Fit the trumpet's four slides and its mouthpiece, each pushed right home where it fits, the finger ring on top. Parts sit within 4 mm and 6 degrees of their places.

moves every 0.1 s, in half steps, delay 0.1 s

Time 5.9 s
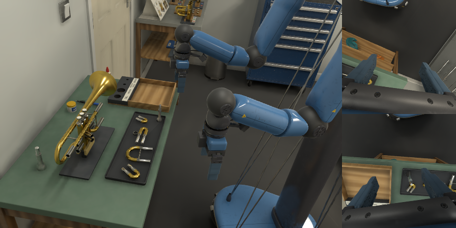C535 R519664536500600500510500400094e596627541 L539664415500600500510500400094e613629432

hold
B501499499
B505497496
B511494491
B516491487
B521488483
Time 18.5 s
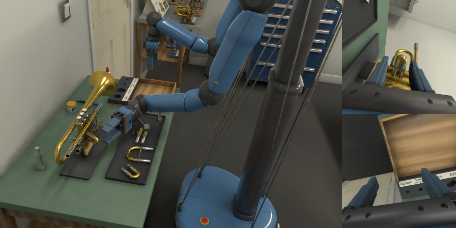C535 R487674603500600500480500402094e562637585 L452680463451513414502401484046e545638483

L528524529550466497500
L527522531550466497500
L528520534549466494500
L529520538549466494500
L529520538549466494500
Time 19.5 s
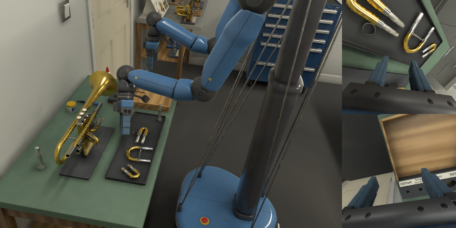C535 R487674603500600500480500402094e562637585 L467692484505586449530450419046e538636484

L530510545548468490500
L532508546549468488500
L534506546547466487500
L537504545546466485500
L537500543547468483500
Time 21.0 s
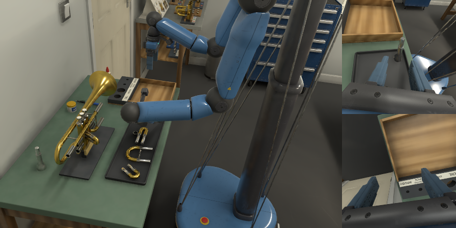C535 R487674603500600500480500402094e562637585 L496691516537554576590501456046e552640474

hold
L499500502
L498500499500500500500
hold
hold
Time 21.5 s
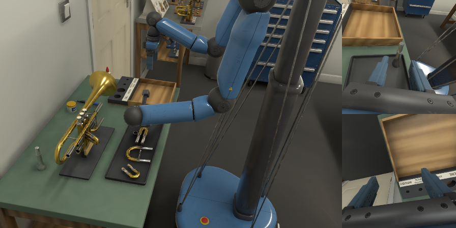C535 R487674603500600500480500402094e562637585 L497691519536550579591500458046e553640474

hold
L504506512
L510514525
L513516528
L512516526
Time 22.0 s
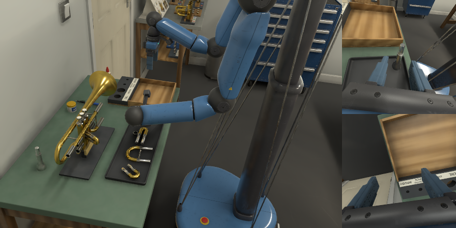C535 R487674603500600500480500402094e562637585 L498693522536550579591500458046e553640474

L511514523
L508510518
L505506508
hold
hold
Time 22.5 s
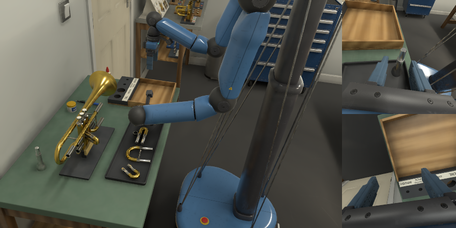C535 R487674603500600500480500402094e562637585 L500696527536550579591500458046e554640475

hold
L500498500500500500460
L500498500500500500460
L500500500500500500460
hold
L500500500500500500460
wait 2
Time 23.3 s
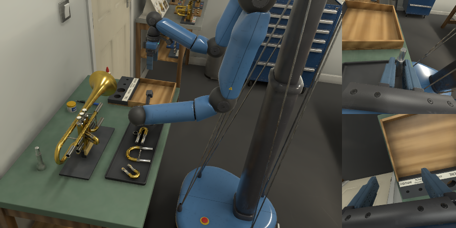C535 R487674603500600500480500402094e562637585 L500696527536550579591500458013e554640475

hold
L496484494497498503500
L487460483494496506500
L474450461489494513500
L456456435482488519500
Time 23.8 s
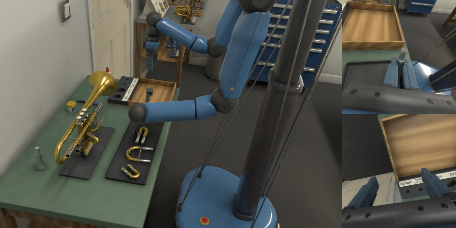C535 R487674603500600500480500402094e562637585 L499692525534553578592501460012e556640475

L446468419475484523500
L443476411472482524500
L442478409472480524500
L442480407473480522500
L443482405471480521500
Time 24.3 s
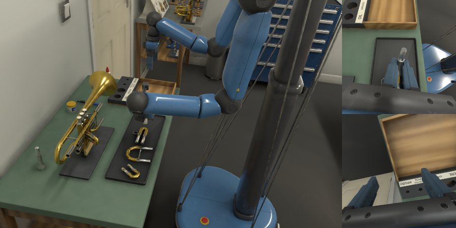C535 R487674603500600500480500402094e562637585 L485683503510574567595513472012e559640474

L443482405470480523500
L443480405470482523500
L444480403471482521500
L444478401471480521500
L447478400471480521500
